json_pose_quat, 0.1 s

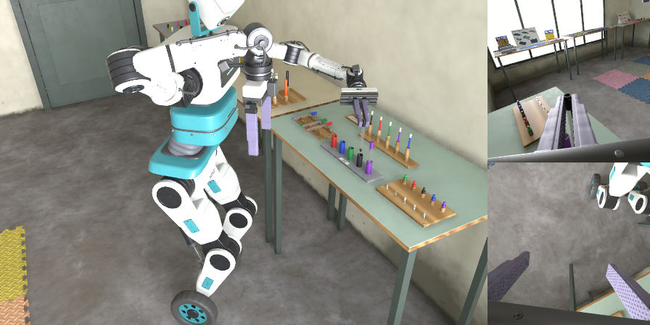R 338 -370 328, 0 0 -100, 0 100 0, 128. L 593 47 182, 20 -95 -24, -98 -21 0, 11. Base. Camera 592 -1340 890, -25 80 -54, 96 27 -4
{"right": {"position": [0.338, -0.370, 0.328], "rotation": [0.000, 0.000, 1.000, 0.000], "gripper": 0.128}, "left": {"position": [0.593, 0.047, 0.182], "rotation": [0.387, 0.612, -0.498, 0.478], "gripper": 0.011}, "base": [0.000, 0.000, 0.000]}

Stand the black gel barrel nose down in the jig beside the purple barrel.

{"left": {"position": [0.593, 0.047, 0.179], "gripper": 0.008}}
